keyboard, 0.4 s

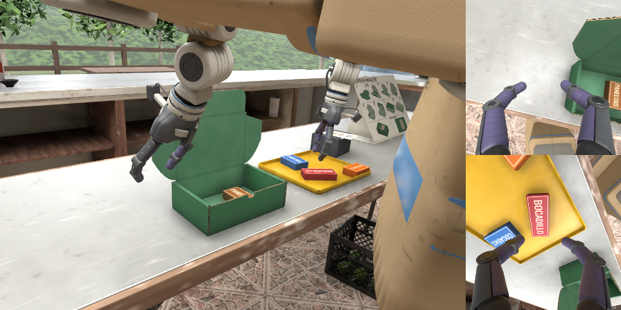R 266 293 918, -19 98 -1, -3 -1 -100, 62, tips 0 -40 146, 0 39 146. L -135 229 572, -40 85 34, 60 -3 80, 58, tips 0 37 146, 0 -37 147. Base. Camera 1183, 1 32 95, 100 -4 0

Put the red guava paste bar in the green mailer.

R> d19 f2 w7 q4 j1
